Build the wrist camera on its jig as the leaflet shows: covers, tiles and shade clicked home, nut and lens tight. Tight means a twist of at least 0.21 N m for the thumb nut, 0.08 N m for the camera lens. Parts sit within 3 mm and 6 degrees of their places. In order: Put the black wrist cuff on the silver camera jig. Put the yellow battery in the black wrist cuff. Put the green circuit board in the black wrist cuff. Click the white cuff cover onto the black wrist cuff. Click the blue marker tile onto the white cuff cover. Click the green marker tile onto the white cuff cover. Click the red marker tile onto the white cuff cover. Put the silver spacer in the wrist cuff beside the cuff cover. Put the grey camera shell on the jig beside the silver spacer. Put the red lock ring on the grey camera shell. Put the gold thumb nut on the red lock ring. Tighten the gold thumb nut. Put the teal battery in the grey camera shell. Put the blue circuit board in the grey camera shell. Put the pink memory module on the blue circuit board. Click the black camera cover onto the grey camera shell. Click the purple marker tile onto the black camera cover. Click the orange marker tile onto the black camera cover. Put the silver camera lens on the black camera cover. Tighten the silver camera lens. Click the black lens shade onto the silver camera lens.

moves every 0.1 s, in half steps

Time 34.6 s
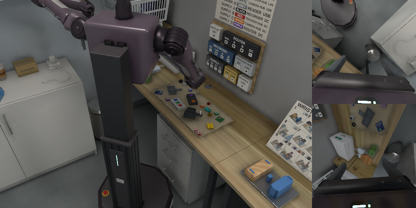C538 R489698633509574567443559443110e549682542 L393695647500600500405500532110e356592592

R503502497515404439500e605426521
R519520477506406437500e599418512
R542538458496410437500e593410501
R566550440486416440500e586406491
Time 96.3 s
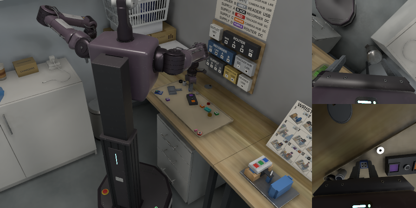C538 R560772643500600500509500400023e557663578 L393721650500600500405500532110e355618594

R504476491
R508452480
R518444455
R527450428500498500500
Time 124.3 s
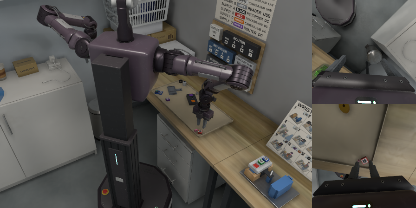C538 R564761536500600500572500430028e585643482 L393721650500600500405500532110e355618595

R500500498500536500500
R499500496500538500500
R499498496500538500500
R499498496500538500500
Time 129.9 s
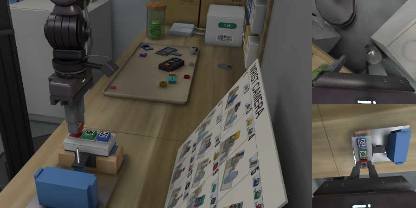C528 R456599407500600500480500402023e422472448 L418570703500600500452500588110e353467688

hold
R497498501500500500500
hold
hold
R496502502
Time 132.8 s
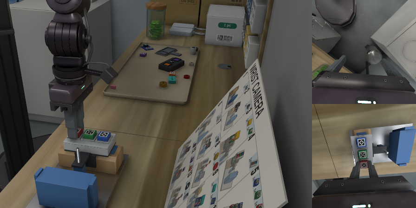C528 R455602408500600500479500402023e424475448 L417570703500600500452500588110e353467688

hold
R498496499
R498484499
R499472502
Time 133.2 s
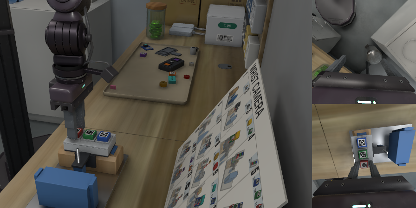C528 R455601408500600500479500402031e423474448 L418570703500600500452500588110e353467688

R504462515
R514462532e482474509
R526474557e485480507
R537490579500500500504e492488504
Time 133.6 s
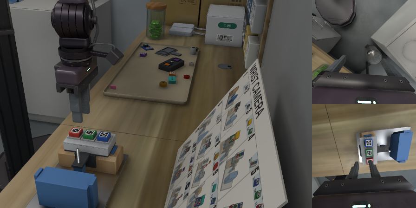C528 R458594412500600500479500402031e420468450 L417571703500600500452500588110e353467688

R544502591
R546508595
R546510595
R546510595501498498497
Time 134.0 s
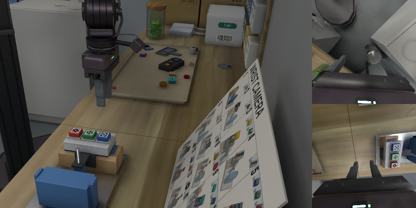C528 R469595435500600500479500402035e422468450 L418571703500600500452500588110e353467688

R546510595e526524494
R546510595e532532493
R548510596e541532494
R546510595e547534496
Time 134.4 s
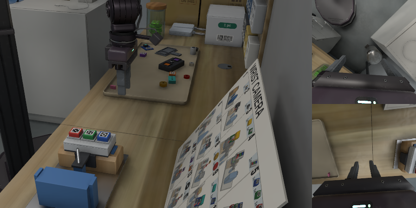C528 R480598456500600500480500402032e428474448 L417571703500600500452500588110e353467688

R546510595e554540499
R546510595e559542502
R546510595e561546506
R544510594
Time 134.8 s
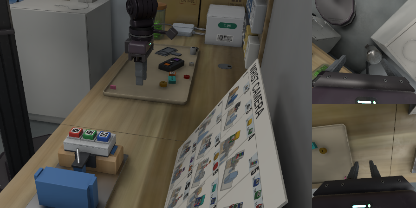C528 R490600477500600500480500402032e441483449 L418571703500600500452500588110e353468688

R546508595
R547508594
R546510595
R546510595
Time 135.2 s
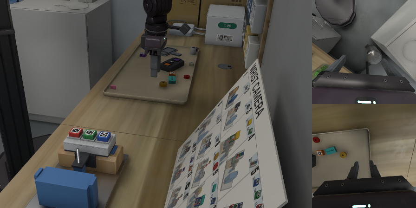C528 R501602498500600500480500402032e456493454 L418571703500600500452500588110e352468688

R546510595
R547508594500498500500
R546508595
R544510594e567540571
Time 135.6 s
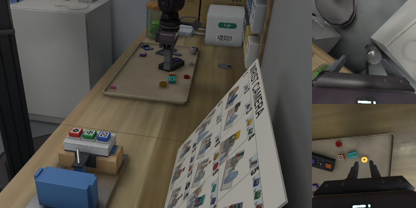C528 R511605519500600500481500402032e471505465 L418571703500600500452500588110e352468688

R544510594
R547508594
R546508595
R546508595
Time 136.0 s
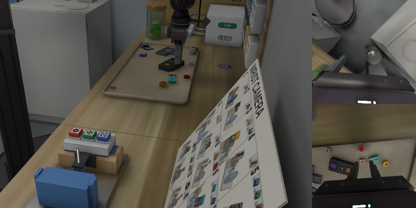C528 R521607541500600500481500402032e483512483 L418571703500600500452500588110e352468688

R547510594
R545508592
R541508585
R536506574
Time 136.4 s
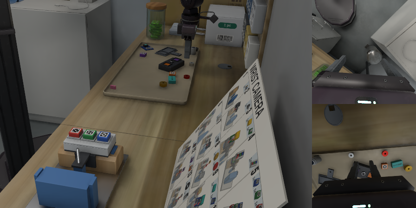C528 R532610561500600500481500402032e491516505 L418571703500600500452500588110e352468688

R527504555
R518502537
R507502517
hold
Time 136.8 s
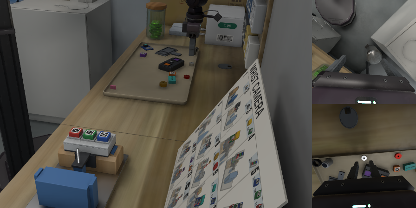C528 R536611570500600500481500402032e492517516 L417571703500600500452500588110e352468688

R499498497
hold
hold
hold
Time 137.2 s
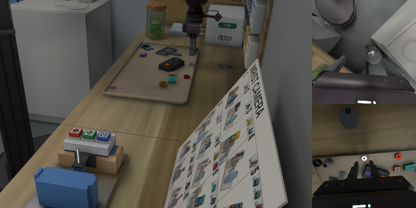C528 R536611570500600500481500402032e492517516 L417571703500600500452500588110e352468688

R499518497
R501536496
R501544496
R501540496
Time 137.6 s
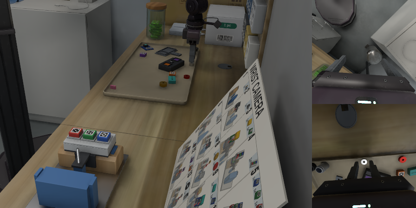C528 R537618570500600500481500402032e491520519 L417571703500600500452500588110e352468688

R498530499
R498520496
R498510496
hold
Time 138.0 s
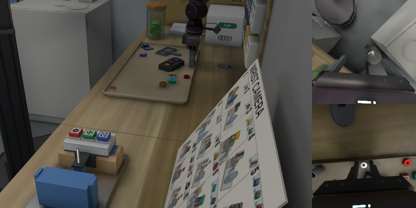C528 R537622570500600500481500402032e490522520 L417571703500600500452500588110e352468688

R498498499
R498498499500500500481
hold
hold
hold
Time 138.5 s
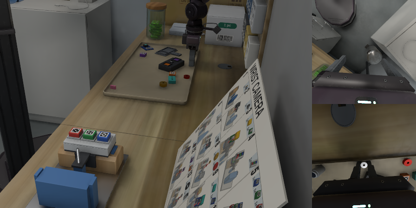C528 R537622570500600500481500402019e490522521 L417571703500600500452500588110e352468688

hold
hold
R498498499500500500492
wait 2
R498498496
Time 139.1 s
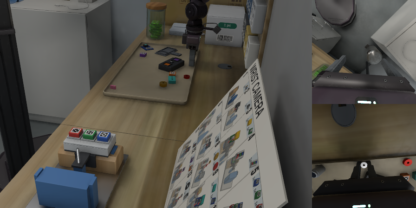C528 R537622570500600500481500402019e490522521 L417571703500600500452500588110e352468688

hold
R498494496
R496476492
R491456484
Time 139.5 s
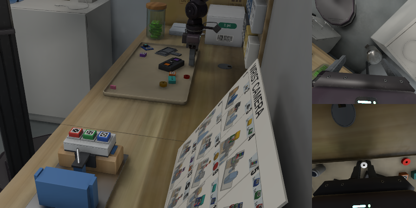C528 R537621570500600500481500402019e491521519 L417571703500600500452500588110e352468688

R482446463
R472448439502504501500
R465460420502510501500
R459474411501516503500
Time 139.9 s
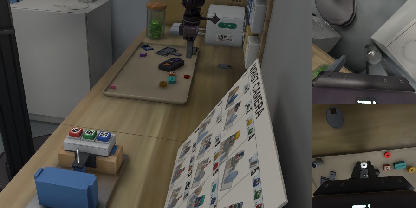C528 R532610558501600500478500403019e490517501 L417571703500600500452500588110e352468688

R457484407499522502500e474480414
R457486407500524500500
R459486408502524501500
R459486408502524501500
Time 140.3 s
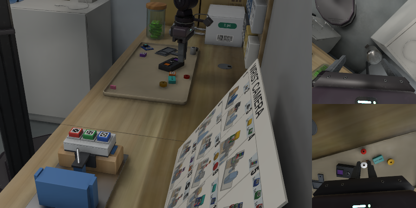C528 R523606538500600501461501408019e482512481 L417571703500600500452500588110e352468688

R459488408499524502500
R459488408499524502500
R459486408500524500500
R456486409500524500500
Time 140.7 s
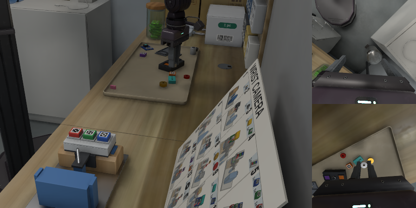C528 R514604518500600500445500417019e471504465 L417571703500600500452500588110e352468688

R456486409500524500500
R459486408500524500500
R459488408500524500500
R458488410502524501500
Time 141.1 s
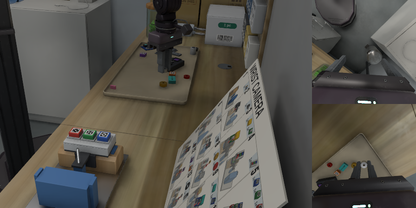C528 R505601497500600500430500428019e457494455 L417571703500600500452500588110e352468688

R459486408502524501500
R459486408500522500500e440458478
R460486414500518500500
R463488423500514500500
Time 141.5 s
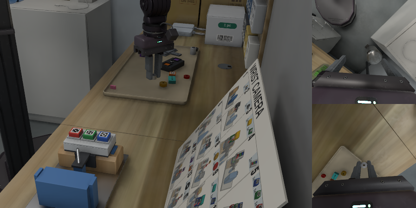C528 R496598478500600501419500441019e444484450 L417571703500600500452500588110e352467688

R470490435500508500500
R479492454500504500500
R488496475
R496498492
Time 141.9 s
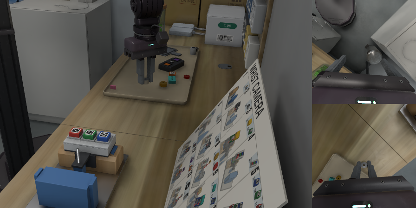C528 R492597467500600501417500444019e438479449 L417571703500600500452500588110e353467688

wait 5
R497498501
hold
hold
B499499500
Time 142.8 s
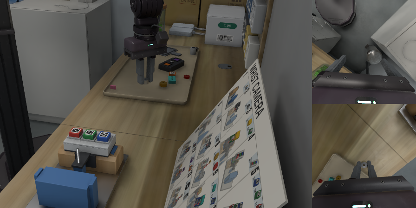C528 R492597467500600501417500444019e438479449 L417571703500600500452500588110e353467688

B494493500
B487484499
B482479498
B485483498
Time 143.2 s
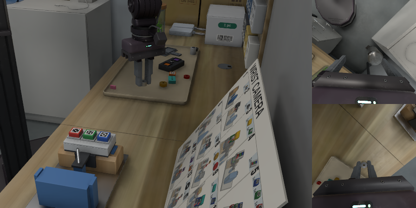C528 R490596461500600500417500444019e436479441 L416571696500600499452500588110e351468681

hold
hold
hold
hold
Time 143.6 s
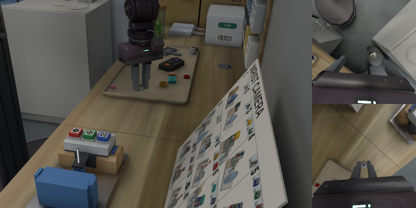C528 R489596457500600501417500445019e435479439 L416571693500600500452500588110e351468678

hold
R495502489
hold
hold
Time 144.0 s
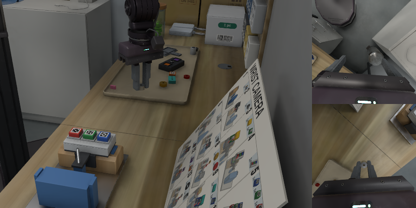C528 R489597457500600501417500445019e435479439 L416570693500600500452500588110e351468678

hold
hold
R488496479500502500500
R475496451500504500500
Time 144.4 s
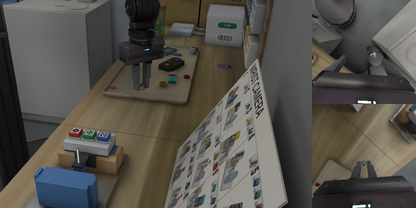C528 R489596456500600500416500445019e434478439 L416571693500600500452500588110e351467678

R467496428500512500500
R463494416501518498500
R458494410500522500500
R457494407500524500500
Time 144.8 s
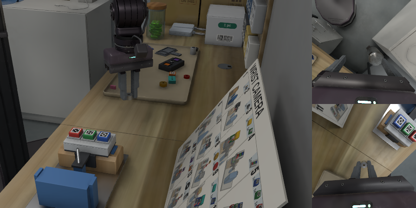C528 R481596438500600501410500456019e428473439 L416570693500600500452500588110e351467678

R458494405500526500500e471492499
R458494405500526500500e477498498
R456494406500524500500e484500499
R456494406498524499500
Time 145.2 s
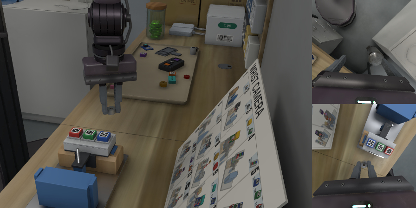C528 R472595417500600501404500474019e423472439 L416570693500600500452500588110e351467678

R457494407498526499500
R457496407499524502500
R462500415500518500500
R467504428500512500500
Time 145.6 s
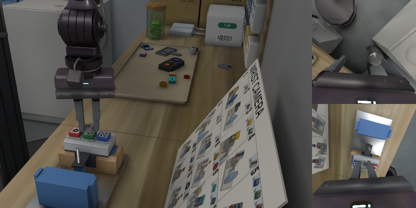C528 R463594398500600501400500491019e423474438 L416571693500600500452500588110e351467678

R475510448
R484516470498502499500
R494510488
R497502498
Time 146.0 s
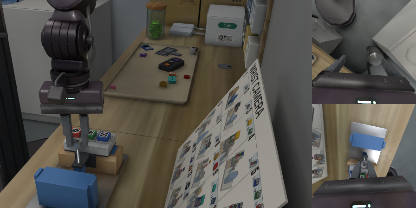C528 R460597390500600501400500493019e424478437 L416570693500600500452500588110e351467678

hold
hold
R496502502
R496504502
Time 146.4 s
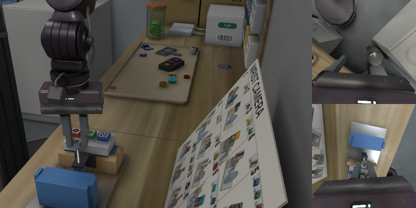C528 R460597390500600500400500493019e424478437 L416571693500600500452500588110e351467678

R496504502500502500500
R497504501
R497504501
R497504501
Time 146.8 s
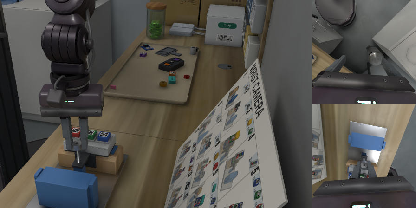C528 R460598390500600501400500494019e425478437 L416570693500600500452500588110e351467678

R497504501
R497504501
hold
hold
hold
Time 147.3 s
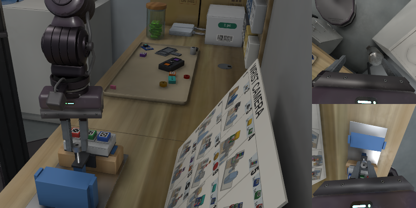C528 R460600390500600500400500494019e425479437 L416570693500600500452500588110e351467678

R499506502
R499510502
R500512500
R498512499
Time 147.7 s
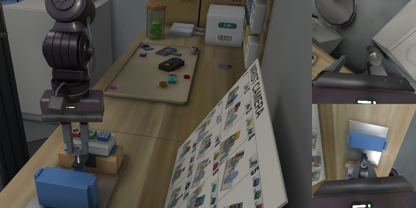C528 R460602390500600501400500494019e426480437 L416570693500600500452500588110e351467678

R497512501
R497512501
R497512501
R497512501
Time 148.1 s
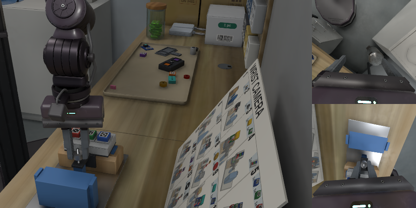C528 R460605390500600501400500494019e427482437 L416570693500600500452500588110e351467678

R497512501
R499512502
R497508501
R498506499
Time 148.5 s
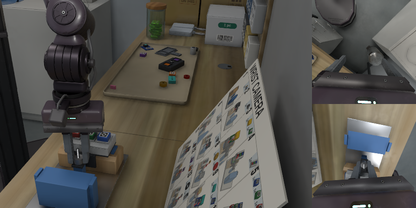C528 R460608390500600500400500494019e428484437 L416570693500600500452500588110e351467678

hold
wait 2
R499500502500500500514
R499500502500500500508
hold
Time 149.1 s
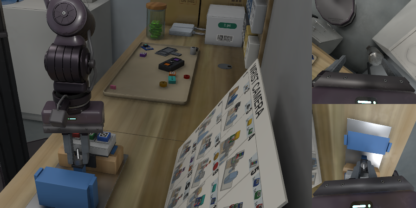C528 R460608390500600500400500494023e428485437 L416571693500600500452500588110e351467678

hold
hold
hold
R497496501
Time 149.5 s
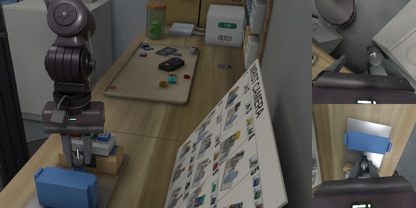C528 R460608390500600500400500494027e428485437 L416570693500600500452500588110e351467678

R497484501
R497468501
R498454503e479472502
R501444513e473468503
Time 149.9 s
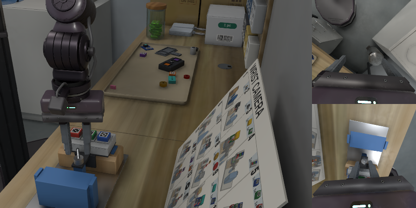C528 R460600391500600500400500494027e426481437 L416570693500600500452500588110e351467678

R507438536500498500500
R511438561500496500540
R518456583500490500540
R522478595502482501540
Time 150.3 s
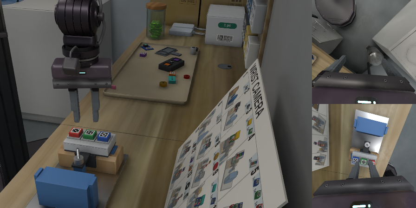C528 R463590402500600500400500490027e418470439 L416570693500600500452500588110e351467678

R520494594502472501540
R520504584501466498540
R516506572501464498540
R513506562501462498538
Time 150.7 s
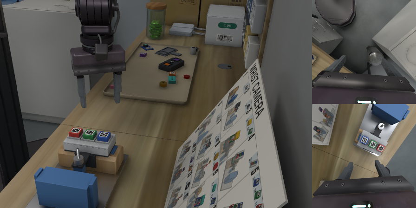C528 R468590423500600500407500464068e418466441 L416571693500600500452500588110e351467678

R512506557502462501500
R511506554502464501500
R511506554500464500500e510502500
R511506554501462498500e508504498
